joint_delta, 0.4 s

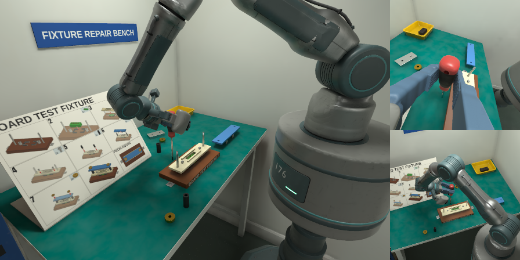R joints 18 53 94 -44 77 -27, 426 -308 158, -65 -50 -57, -60 80 0, 32. Torso joints 258. Base. Camera 589 408 483, -29 -85 -43, -95 32 0

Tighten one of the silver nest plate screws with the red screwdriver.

R536427560570351443497 B500500500
